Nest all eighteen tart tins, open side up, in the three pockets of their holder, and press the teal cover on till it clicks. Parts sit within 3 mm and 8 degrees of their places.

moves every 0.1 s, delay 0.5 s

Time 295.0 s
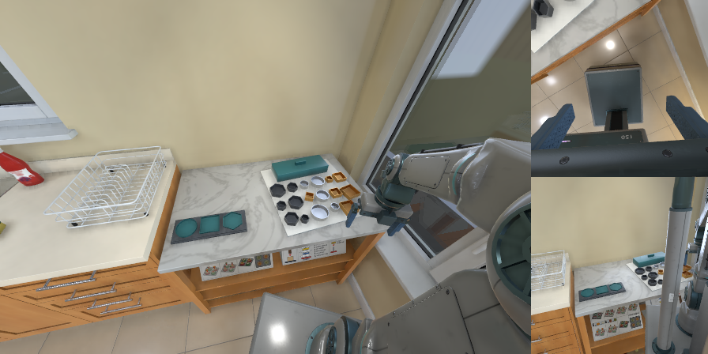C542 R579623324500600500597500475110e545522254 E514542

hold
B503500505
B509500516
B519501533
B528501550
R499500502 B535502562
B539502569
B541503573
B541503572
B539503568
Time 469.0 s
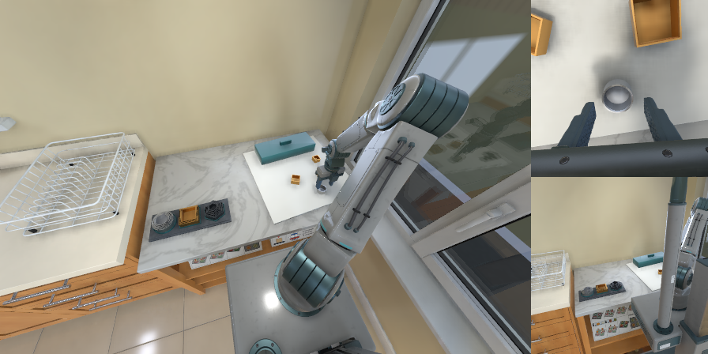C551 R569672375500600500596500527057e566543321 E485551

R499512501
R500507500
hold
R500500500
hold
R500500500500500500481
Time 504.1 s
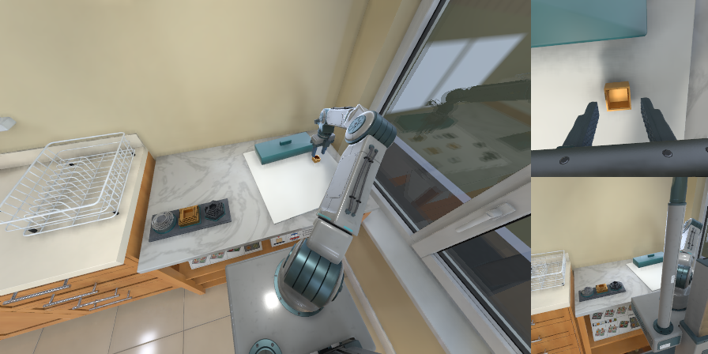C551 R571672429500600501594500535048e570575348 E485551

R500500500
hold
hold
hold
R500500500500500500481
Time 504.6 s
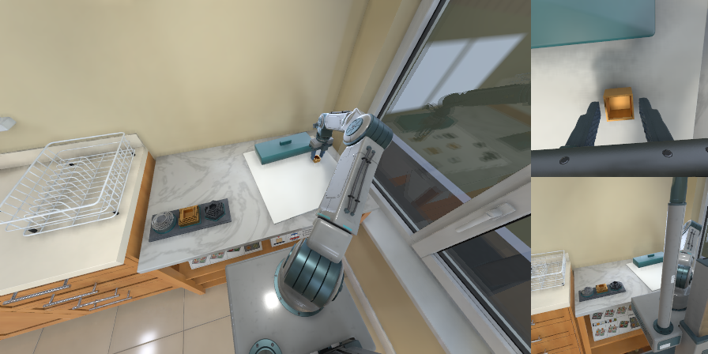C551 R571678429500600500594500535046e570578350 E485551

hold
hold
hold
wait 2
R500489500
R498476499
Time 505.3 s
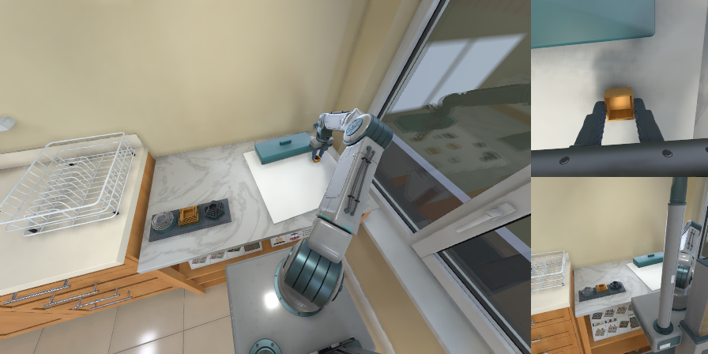C551 R571677429500600501594500535033e570578350 E485551

R491463494500497500500
R481458488499494500500e495470485
R468464482500491500500e493467483
R458476476500488500500e490467483
R453488472499486500500e487471485
R451494471499486500500e486475488
R450498471500487500500e485479489
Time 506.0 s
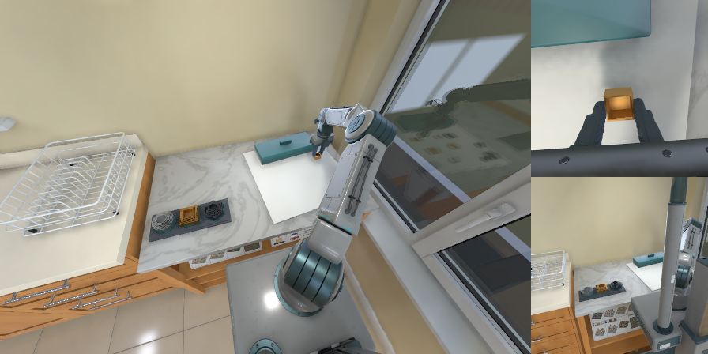C551 R570669428500600501593500537033e569573347 E485551

R450499471500487500500
R450500471499486500500
R450500472499486500500
R450500472500487500500
R450500471500487500500e483489496
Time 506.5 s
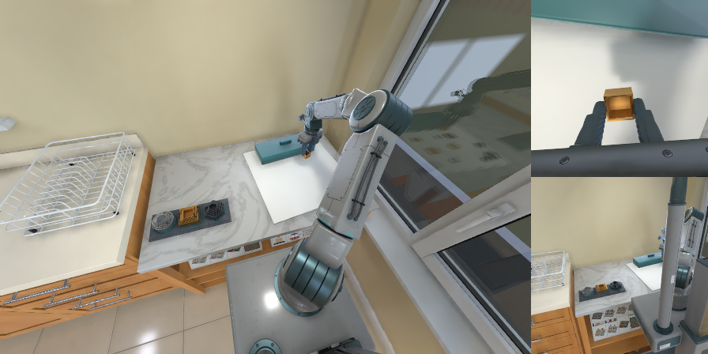C551 R549657415500600500583500555033e563556339 E485551

R450499471500487501500
R451500471499486501500
R451500471499486500500
R449500471500487500500
R450500472500487500500
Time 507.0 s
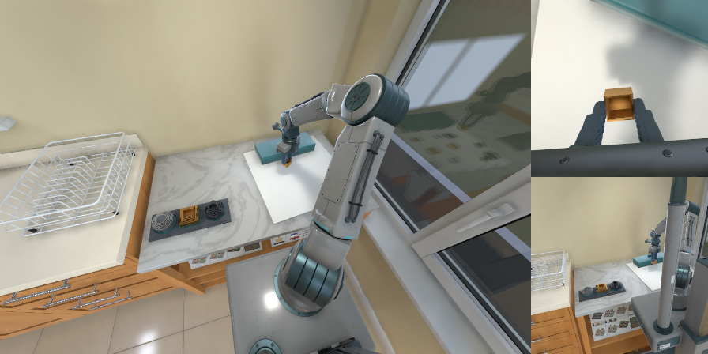C551 R522657400500600501567499574033e553547335 E485551

R450500471500486500500e478498503
R450500471500486500500e478500504
R450500471500487500500
R450500471500487500500
R450500471500487501500
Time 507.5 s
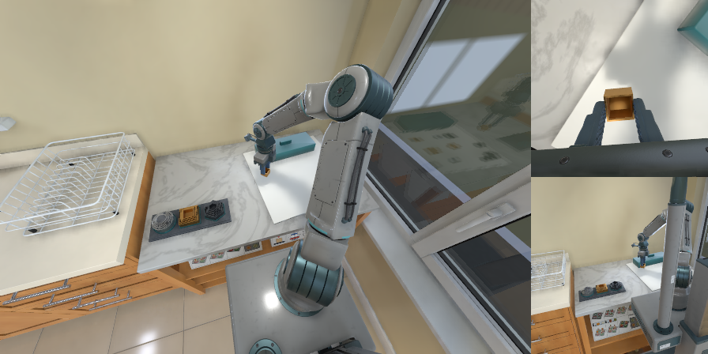C551 R496657385500600500547500588033e543543334 E485551

R451500471499487501500
R451499471499486500500e472507506
R450499472500486500500e470509506
R450500472500487500500e468510505
R450500471500487501500e466511504
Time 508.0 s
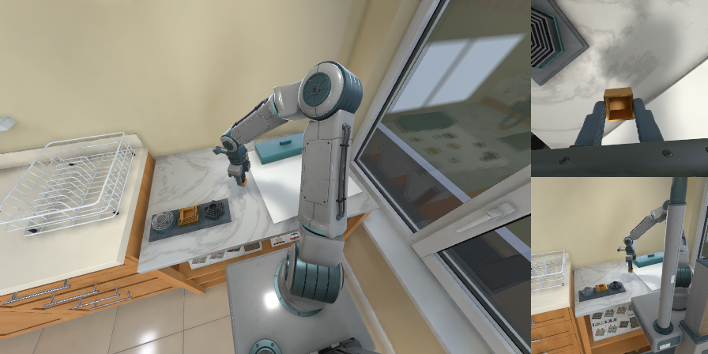C551 R470657370500600501524499597033e529543335 E485551

R450501471500487501500e465512503
R451502472500487501500e464514503
R454505473500487500500e464516502
R463508479500489500500e469516502
R475510486500492500500e478513502
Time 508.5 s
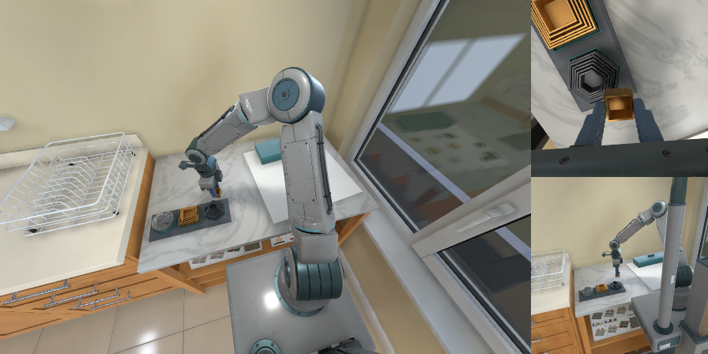C551 R444657355500600500500500600033e513546338 E485551

R488507493500496501500e489507501
Re497502500
hold
hold
hold
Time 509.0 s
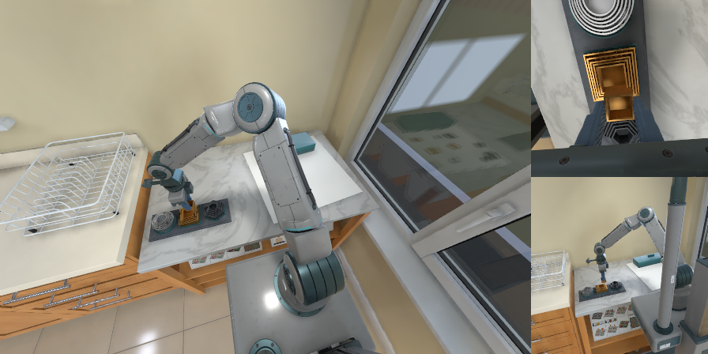C551 R420659341500600500477500597033e495554339 E485551

hold
hold
R501500500
hold
hold
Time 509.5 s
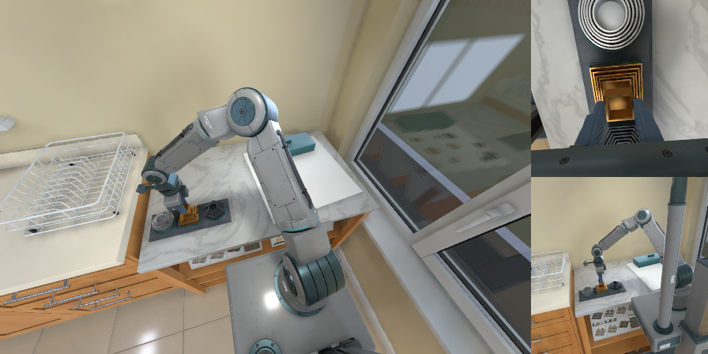C551 R417661339499600500474500597033e492556339 E485551

hold
R500505499
R500512499
R499516499500499500500
R499516499
R500515500
R500514500
R500508500
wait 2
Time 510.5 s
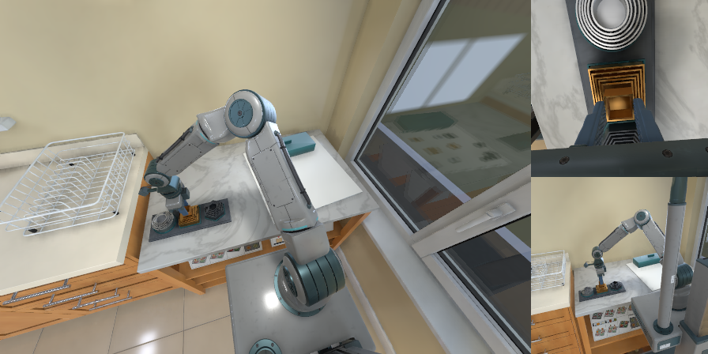C551 R417665339499600500473500596033e491557340 E485551

R500500500500500500510
R500500500500500500508
hold
hold
hold
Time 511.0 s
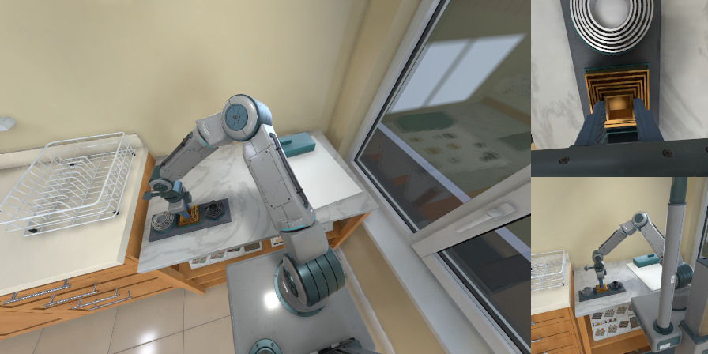C551 R417671339499600500473500596033e489560341 E485551

hold
R501489500
R503476502
R511465510e521484497
R520462520500499500500e531482499
R530470530e536484501
